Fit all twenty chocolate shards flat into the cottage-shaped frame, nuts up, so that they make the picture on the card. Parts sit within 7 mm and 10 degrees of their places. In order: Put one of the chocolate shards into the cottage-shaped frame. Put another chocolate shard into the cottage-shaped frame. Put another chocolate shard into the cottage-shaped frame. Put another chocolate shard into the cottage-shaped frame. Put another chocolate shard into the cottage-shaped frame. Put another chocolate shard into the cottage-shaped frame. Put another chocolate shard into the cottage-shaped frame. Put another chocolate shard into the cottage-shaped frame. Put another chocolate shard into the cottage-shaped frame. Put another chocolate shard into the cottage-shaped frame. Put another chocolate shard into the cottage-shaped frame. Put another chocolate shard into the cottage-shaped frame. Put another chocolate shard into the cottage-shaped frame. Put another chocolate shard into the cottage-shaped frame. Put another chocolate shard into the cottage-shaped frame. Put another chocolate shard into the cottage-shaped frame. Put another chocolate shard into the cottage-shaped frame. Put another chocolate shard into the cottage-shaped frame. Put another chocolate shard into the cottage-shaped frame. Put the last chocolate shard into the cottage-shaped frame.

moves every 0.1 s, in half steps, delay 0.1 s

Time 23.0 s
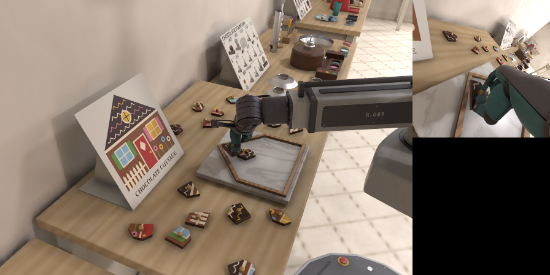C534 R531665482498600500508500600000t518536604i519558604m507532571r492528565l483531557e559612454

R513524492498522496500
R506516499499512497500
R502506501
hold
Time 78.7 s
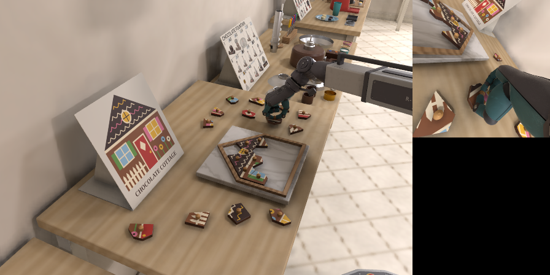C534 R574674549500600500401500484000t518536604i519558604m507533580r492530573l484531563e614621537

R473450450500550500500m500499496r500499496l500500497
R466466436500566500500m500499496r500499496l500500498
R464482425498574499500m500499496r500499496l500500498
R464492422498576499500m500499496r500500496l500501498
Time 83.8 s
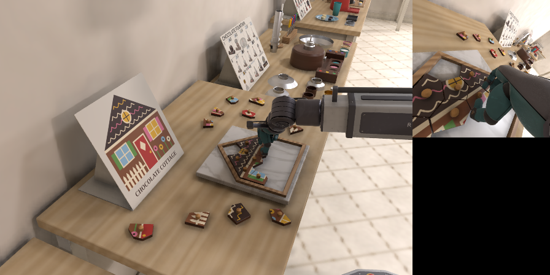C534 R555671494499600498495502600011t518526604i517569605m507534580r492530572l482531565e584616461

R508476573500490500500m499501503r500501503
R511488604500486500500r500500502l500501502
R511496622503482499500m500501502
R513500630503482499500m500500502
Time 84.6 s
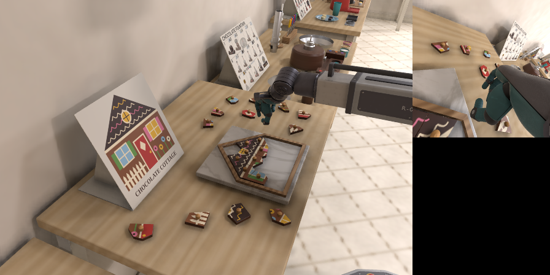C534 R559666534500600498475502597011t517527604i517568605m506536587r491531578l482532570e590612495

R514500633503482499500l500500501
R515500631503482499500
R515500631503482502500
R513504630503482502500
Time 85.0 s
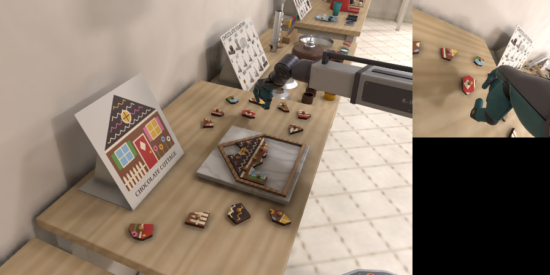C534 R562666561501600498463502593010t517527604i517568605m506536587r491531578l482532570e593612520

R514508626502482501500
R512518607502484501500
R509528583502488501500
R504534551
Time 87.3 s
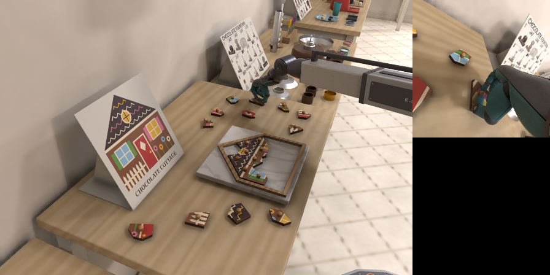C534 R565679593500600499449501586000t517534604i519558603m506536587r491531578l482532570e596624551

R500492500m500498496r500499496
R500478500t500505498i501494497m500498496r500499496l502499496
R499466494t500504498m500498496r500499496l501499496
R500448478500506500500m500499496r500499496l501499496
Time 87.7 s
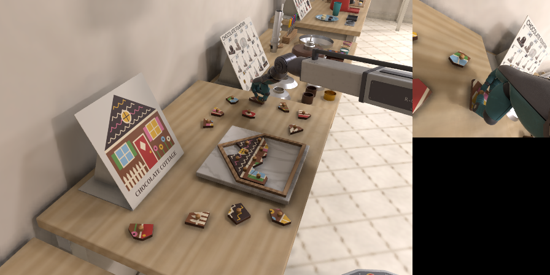C534 R565676593500600499449501586000t518536604i519558603m506533581r492530574l483531565e596623551

R502438455500512500500i501494497m500499496r500499496l501500496
R501448421500522500500m500499496r500499496l501500497
R501468392500532500500m500499496r500499496l501500497
R502486373498536499500m500499496r500499496l500500498
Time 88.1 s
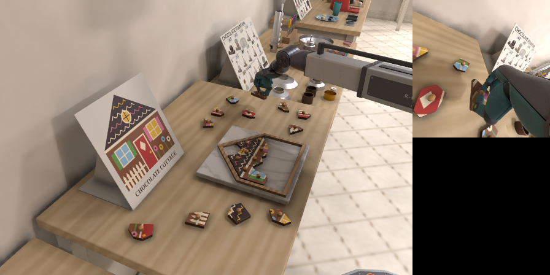C534 R565665581500600500459500591000t518536604i519558604m506532576r492529569l484530560e596613541

R502496369498536499500
R502500369498538499500m500500497r500500497l500501499
R501500367498538499500
R500502369498538499500
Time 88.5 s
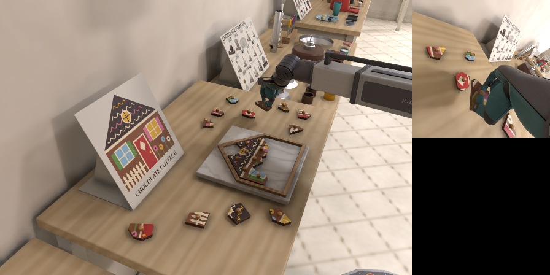C534 R566664557500600500481500598000t518536604i519558604m507531573r492528566l483530558e593611513

R501502370498536499500m500501498r500501497
R501502370497536501500
R502502373497536501500
R502510390498532499500
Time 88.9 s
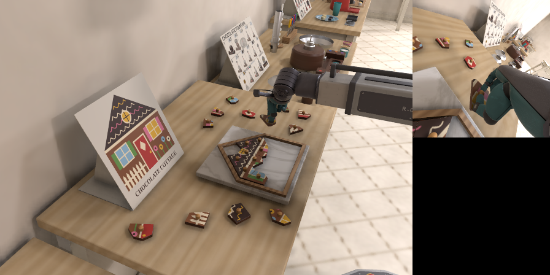C534 R566664526499600500511500599000t518536604i519558604m507532570r492529564l483531557e589611488

R502518412497526498500
R499524444496516499500
R499526470496508499500
R500518490498504499500
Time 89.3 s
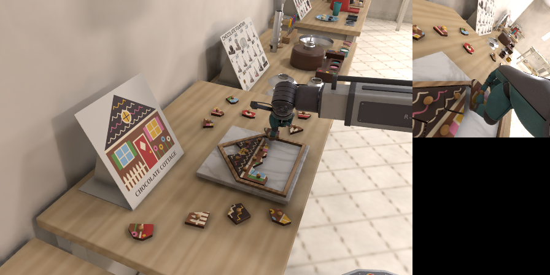C534 R566667510499600500526500596000t518536604i519558604m507533570r492529564l483531557e586613473

R500508500
hold
hold
hold
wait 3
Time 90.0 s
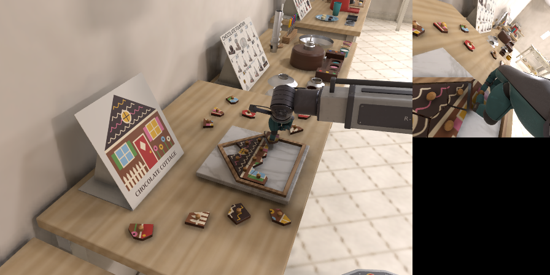C534 R566669509499600499528501596000t518536604i519558604m507533570r492529564l483531557e585615472

hold
R500504500500498500500
R500508500498496499500
R500510500
R501510503499498502500
R501510503
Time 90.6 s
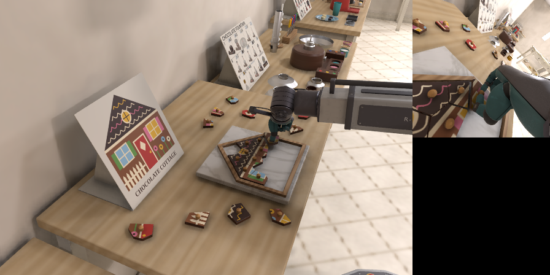C534 R566671508500600499526501596000t518536604i519558604m507533570r492529564l483531557e585616472

R501510503
R501510503
R501510503
hold
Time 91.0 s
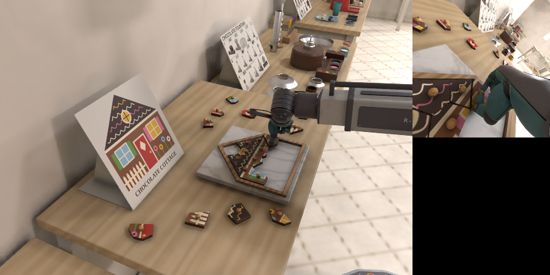C534 R566673508499600499526502597000t518536604i519558604m507533570r492529564l483531557e586618472

R498504503
hold
R501500503
hold
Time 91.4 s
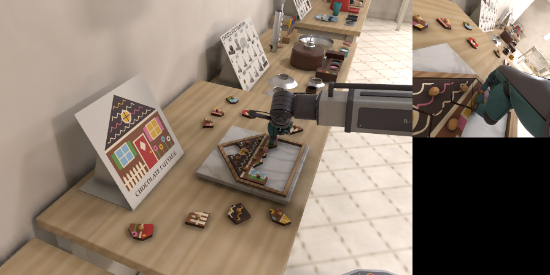C534 R566674508499600499526502597000t518536604i519558604m507533570r492529564l483531557e585619472

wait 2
R501502503t500502499i501497499r500500499
Rt499500500i500501500r500500501l499500500
Rt500499500r499500500l500500499
Rr500500499l501500500
Rt501499500i500501500r500500499l501500500
Rt500498500
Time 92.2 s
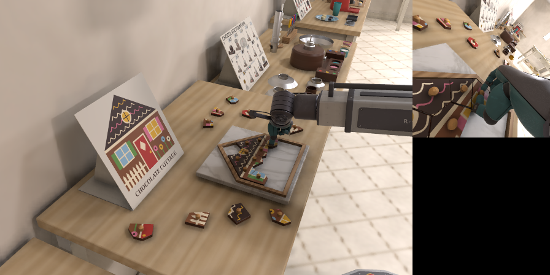C534 R566674508499600499526502597000t518535604i519560604m507533570r492529564l483531556e586619472

R501498503t500494500i499505501m500500501r500500501l500500501
R501496503t500491501i498510502m500502505r500501507l500500506
R501492503t499494501m500502511r500501506l500500510
R499488502t499498499i499504500m500501506l500500506
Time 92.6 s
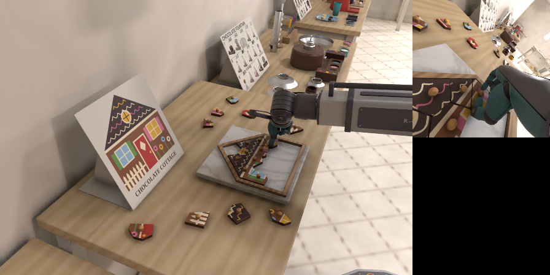C534 R566673508499600499526502597008t518527605i518567605m507534573r492529569l483531560e586619472

R498478503500498500500i500500499m500502509r499501503l500500505
R493470507500494500500m500502507r499501503l500500504
R473470522500480500500i500499500m500501506r499501503l500500504
R448476537500464500500m500501503r500501503l500501502
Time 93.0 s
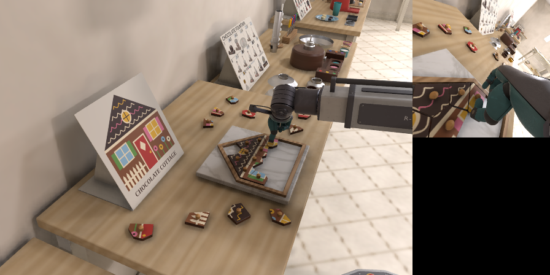C534 R565668509499600499522501597011t517527604i517569605m507536584r492531574l482531566e585615472

R425486550500448500500r500501503l500501502
R411494560500438500500m499501501l500501502
R402500569502432501500l500501502
R399500569502430501500m500500501l500501502
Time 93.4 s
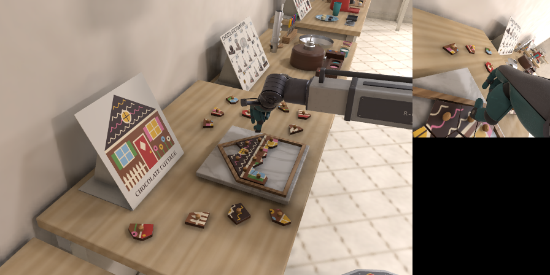C534 R551666518500600498490502600011t517527604i517569605m507536586r492532577l482531569e579612481

R398500568501428503500
R398502568501428503500
R401504568501430503500
R407510565501434506500
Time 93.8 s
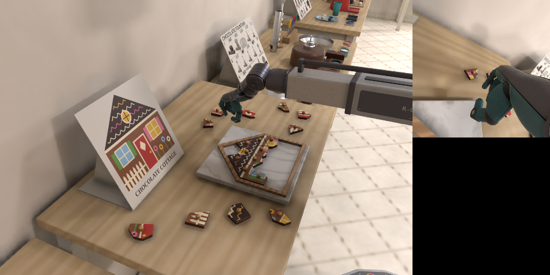C534 R530666532502600499443502582011t517527604i517569605m507536587r491532578l482532570e569613499

R424520555501446506500
R442528543501458503500
R464530524501474503500
R482528512499486502500
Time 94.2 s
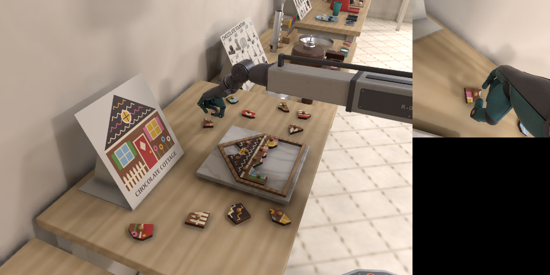C534 R512670544501600500414501551011t517527604i517569605m507536587r491532578l482532570e559616517

R497518505499496502500
hold
hold
hold
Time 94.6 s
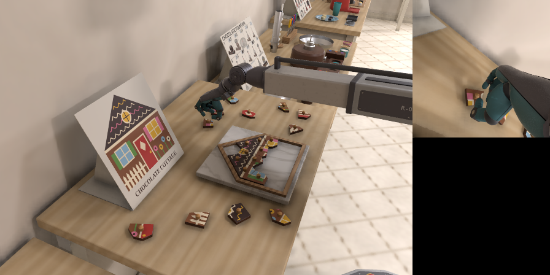C534 R511673545501600500413501549011t517527604i517569605m507536587r491532578l482532570e557620520

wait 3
R499510502t500503501i500497500
R499520502t501505501i501495500
R501524503502500501500
R501522503t500503500i501495499
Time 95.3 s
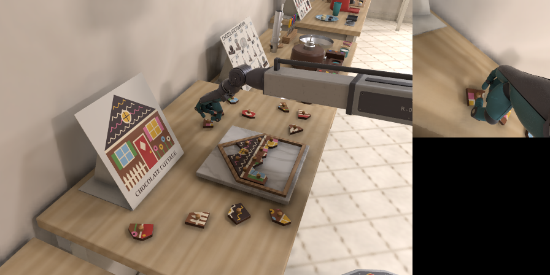C534 R511676544501600500413501549007t517529604i518566605m507536587r491532578l482532570e557622520

R501516503i501495499
R502510501t500502500i501495499
R502504501t500502500i500495499
Rt500503500i500498500
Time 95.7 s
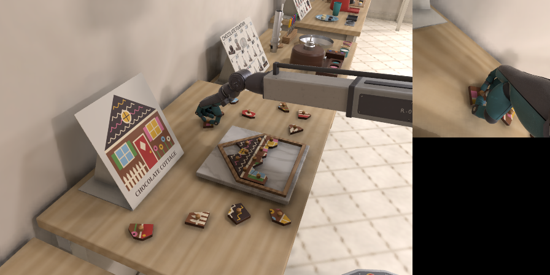C534 R511679545500600500413500549000t517533604i519560604m507536587r491532578l482532570e557625520

Rt500501500
Rt500501498i500497498m500500499r500499499l501500500
R501498503t501504497i501495497m500498496r500499496l501499496
R502492501i501495497l502499496
R502480501t500505498i501494497m500498496r500499496l502499496
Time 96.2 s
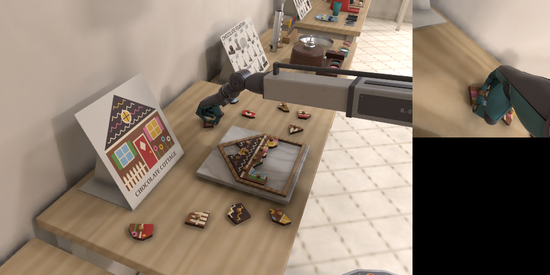C534 R511679545500600500413500549000t518535604i519558603m507535584r492531576l482531568e557625520

R506468499499504502500m500498496r500499496l502500496
R517452492499514502500m500498496r500499496l501499496
R533442484500526500500m500499496r500499496l501499496
R556448468498546499500m500499496r500499496l501499496
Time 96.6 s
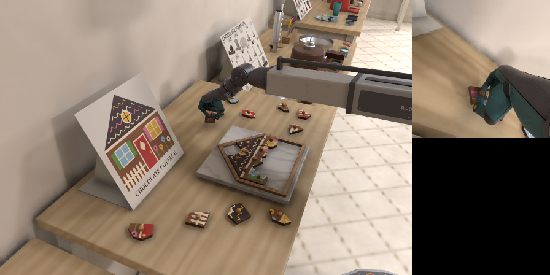C534 R513671543499600500416499554000t518536604i519558604m507533580r492530572l483530562e558619518

R574462456498564499500m500499496r500499496
R585480449498574499500m500499496r500499496
R588494449500576500500m500499496r500500496l500501499
R590500450501576498500
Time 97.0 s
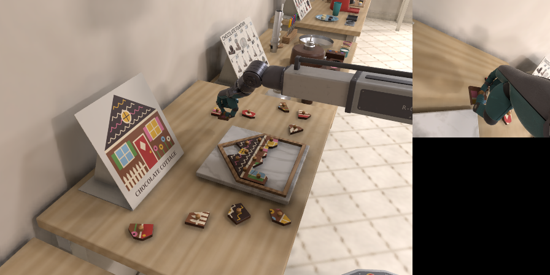C534 R529664534499600499449500586000t518536604i519558604m507532575r492529568l484530559e567612502

R590500450499576497500m500500497r500500496l500501499
R589500447498578499500
R589502447498578499500
R588502449498578496500m500501498
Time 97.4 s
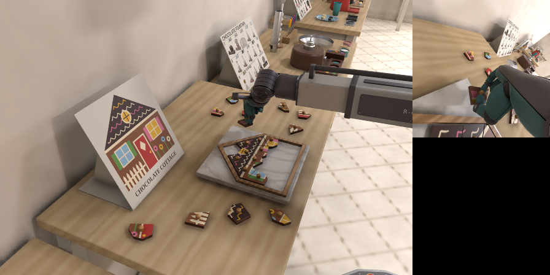C534 R547664523497600500501500600000t518536604i519558604m507532571r492529565l483531557e574612486

R590502450498576496500
R588502449497576498500
R584504451497572498500
R573510457498564496500
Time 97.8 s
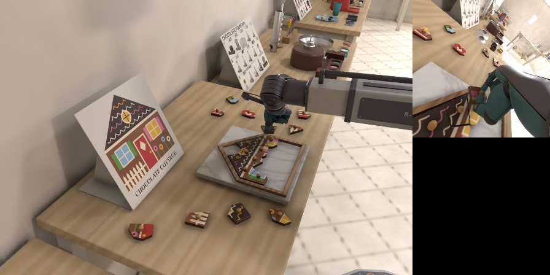C534 R566664512497600500553502585000t518536604i519558604m507532570r492529565l483531557e578611477

R560516466498552496500
R539524478497534498500
R521526490498520499500
R508518498
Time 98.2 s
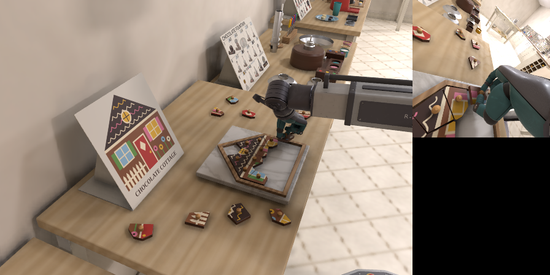C534 R576668506497600501577502564000t518536604i519558604m507532570r492529565l483531557e581614475

hold
R501500503498500499500
hold
hold
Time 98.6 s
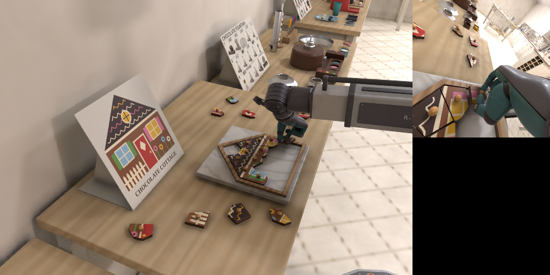C534 R577670505498600500579501562000t518536604i519558604m507532570r492529565l483531557e581616475

R500500500
hold
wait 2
R502504501501500498500
R501506498
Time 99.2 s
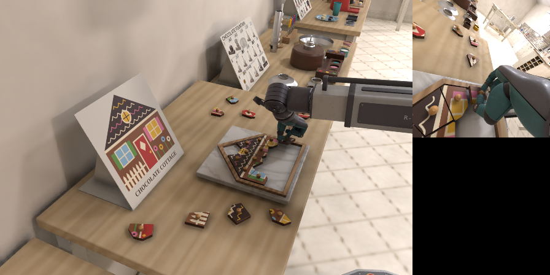C534 R577670505498600500579501562000t518536604i519558604m507532570r492529565l483531557e581616475

R500508500
R499508502
R501510503
R501510503
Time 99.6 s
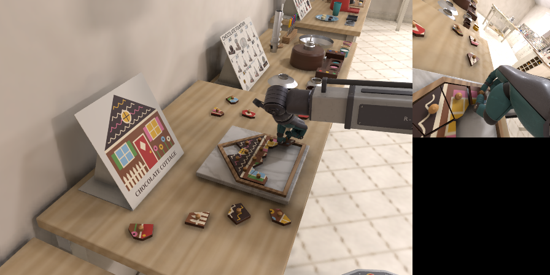C534 R577671505499600501579500562000t518536604i519558604m507532570r492529565l483531557e581617474

R501510503
R501508503
R501506503
R501504503
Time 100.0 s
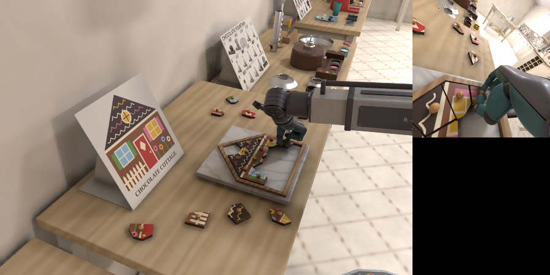C534 R577673505499600501579500562000t518536604i519558604m507532570r492529565l483531557e581619475

hold
hold
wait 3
R498502503t500502498i501497498r500500499
Rt499500500i500499500r500500499
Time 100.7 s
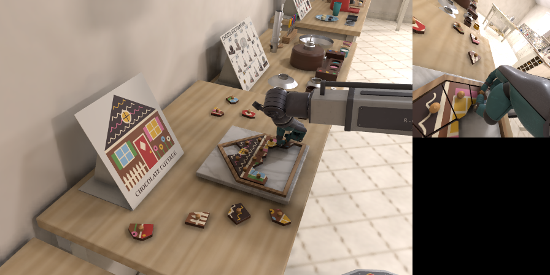C534 R577674505499600501579500562000t518536604i519558604m507532570r492529565l483531557e581619475

Rt500499500i500501500r499500500
Rr499500500
R501502503t500499500i500501500r500500499
Rt500498500r501500500
R501498503t500494500i499505501m500500501l500500501
R501496503t499490501i498510501m500500503r500500503l500500502
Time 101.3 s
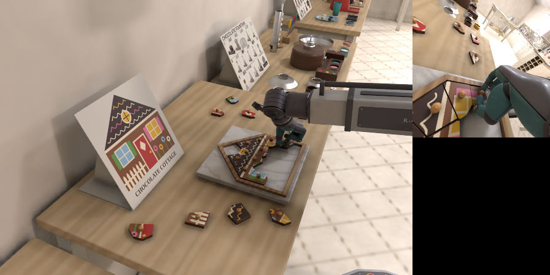C534 R577674505499600501579500562000t517534604i519560604m507532570r492529565l483531557e580619475

R501492503t500494501m500500508r499500503l499500508
R501486503t500498499i499504500m499503513r499502509l500500506
R501478506m499504512l500501509
R504472512t500501499i500499500r499502506
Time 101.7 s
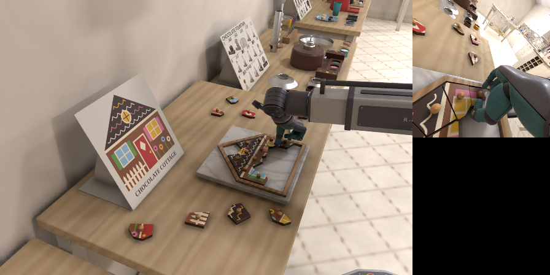C534 R577672505499600501579500562010t517526605i517569605m507533578r492529570l482531563e580618475

R507472536500494500500l500501505
R512476561500488500500m500501502r500501502
R517486589500484500500r500500501l500501502
R519494607501482498500m500500502l500501502
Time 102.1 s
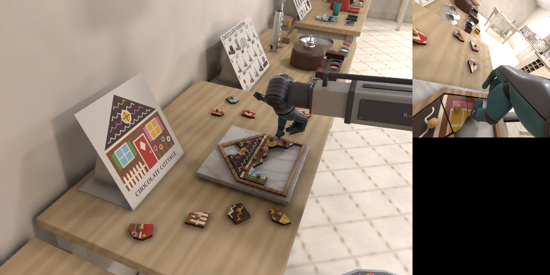C534 R578667512499600501576501565011t517527604i517569605m506536585r491531577l482531569e582613480

R519498617501480498500m500500501
R521500618500480500500
R523500620500480500500
R521500621500478500500
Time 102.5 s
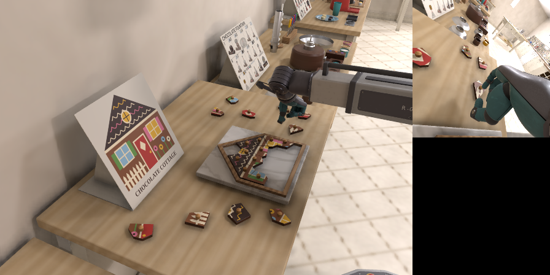C534 R582666534499600500567501575011t517527604i517569605m506536587r491531578l482532570e587613497

R521500621503478499500
R523502620503480499500
R522506617503480499500
R519512610502480501500
